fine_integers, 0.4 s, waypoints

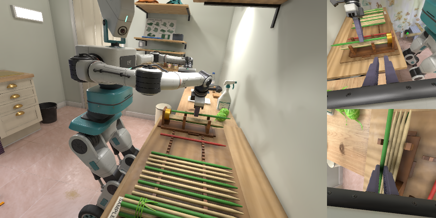R 546 47 119, 1 49 -87, 1 -87 -49, 11. L 441 282 217, -2 -82 -58, -100 3 0, 16. Base. Camera 495 -810 467, -16 91 -38, 98 20 8
54634,4690,11894,-26246,-77,-217,1104,44082,28230,21693,16220,-16620,8391,1600,0,0,0

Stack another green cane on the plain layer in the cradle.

54691,5187,11324,-26223,-66,-279,820,44078,28218,21728,16221,-16618,8388,1600,-7,3,0
